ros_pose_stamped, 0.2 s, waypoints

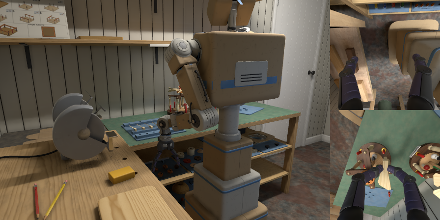R 467 -245 1028, 1 -1 -100, 87 49 1, 5, tips 0 -11 145, 0 11 146. L 130 290 705, 0 0 -100, 0 -100 0, 126, tips 0 75 146, 0 -74 147. Base. Camera -802 760 1263, 87 -44 -24, -45 -89 -1
right_pose: {position: {x: 0.4665, y: -0.2450, z: 1.0277}, orientation: {x: 0.506, y: 0.862, z: 0.001, w: 0.008}}
right_gripper: {position: 0.0055}
right_thumb: {thumb_x: 0.0000, thumb_y: -0.0110, thumb_z: 0.1455}
right_index: {index_x: 0.0000, index_y: 0.0111, index_z: 0.1465}
left_pose: {position: {x: 0.1298, y: 0.2905, z: 0.7046}, orientation: {x: -1.000, y: 0.000, z: 0.001, w: 0.001}}
left_gripper: {position: 0.1261}
left_thumb: {thumb_x: 0.0000, thumb_y: 0.0746, thumb_z: 0.1460}
left_index: {index_x: 0.0000, index_y: -0.0741, index_z: 0.1465}
base: {forward: 0.0000, left: 0.0000, turn_left: 0.000}

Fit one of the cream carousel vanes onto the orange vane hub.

right_pose: {position: {x: 0.4637, y: -0.2597, z: 1.0284}, orientation: {x: 0.510, y: 0.860, z: 0.001, w: 0.007}}
right_gripper: {position: 0.0000}
right_thumb: {thumb_x: 0.0000, thumb_y: 0.0089, thumb_z: 0.1353}
right_index: {index_x: 0.0000, index_y: -0.0208, index_z: 0.1275}
left_pose: {position: {x: 0.1302, y: 0.2905, z: 0.7045}, orientation: {x: -1.000, y: 0.000, z: 0.001, w: 0.001}}
base: {forward: 0.0000, left: 0.0001, turn_left: -0.001}
